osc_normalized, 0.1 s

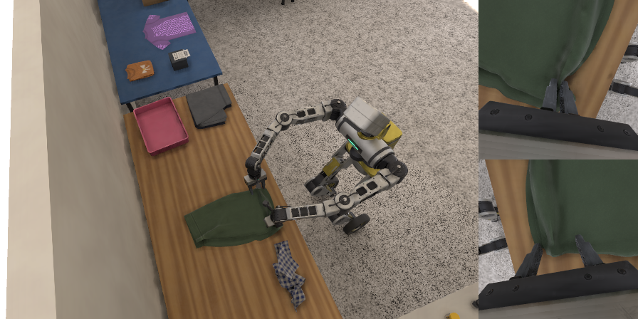R 597 -116 828, 1 23 -97, 100 -4 0, 61. L 619 73 822, -1 -27 -96, -100 5 0, 7. Base. Camera 974 552 2393, -21 -48 -85, -88 47 -5

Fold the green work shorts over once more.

[-0.009, 0.019, -0.028, -0.015, 0.000, -0.001, -0.11, 0.004, 0.001, -0.025, 0.000, 0.000, 0.000, 0.89, 0.000, 0.000, 0.000]
